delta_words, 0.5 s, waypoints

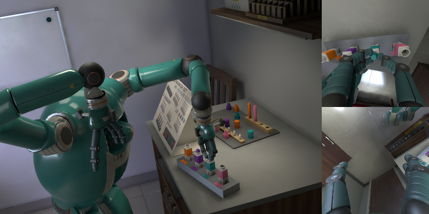R -223 487 920, 0 100 0, 38 0 93, 126, tips 0 -75 146, 12 74 147, -12 74 147. L 88 711 1213, 5 100 7, 37 4 -93, 7, tips 0 12 147, 12 -13 147, -12 -11 146. Base. Camera 832, -5 37 93, 99 14 0

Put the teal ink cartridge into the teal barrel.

R right 0 L right 9 up 18 away 14 ccw 2 open 26t500514499i500488499m500486500 B500500500
